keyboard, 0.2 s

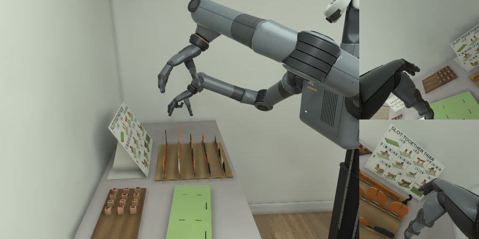R -17 499 1474, -7 100 -4, -100 -7 3, 96, tips 17 -13 122, 29 106 123, 6 107 125, -13 40 67. L -6 209 896, 0 100 0, 99 0 11, 96, tips 17 13 122, 29 -106 123, 6 -107 125, -18 -107 121. Base. Camera 701, -2 34 94, 100 4 0

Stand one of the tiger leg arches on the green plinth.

R> a13 f14 s9 i2 q2 l1
